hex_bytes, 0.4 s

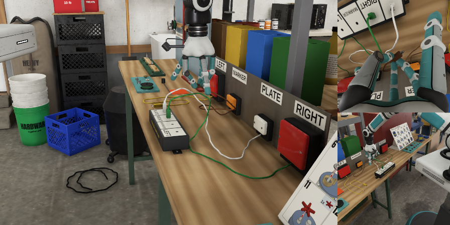R 92 272 1040, 3 100 1, 87 -3 50, 10, tips 0 -12 147, 100 -32 140, 8 11 147, -7 11 147, -95 -31 143. Base. Camera 413, 0 34 94, 100 0 0

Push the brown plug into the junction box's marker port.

5675E984D77C7AE001FFF8008277E68008008007E77E67E680E7E67E6800800800800800800
